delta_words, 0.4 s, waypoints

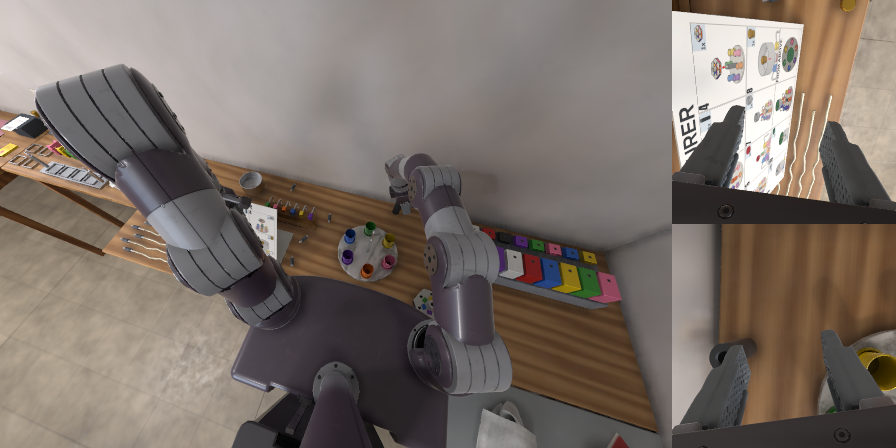R 282 748 508, 38 92 -3, -7 -1 -100, 59. L -309 590 332, 0 100 0, -36 0 -93, 62. Base. Camera 917, 0 87 49, 100 0 0

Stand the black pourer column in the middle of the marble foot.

R right 12 down 3 away 55 tipaway 1 ccw 35 tipright 5 L right 0 B500500500
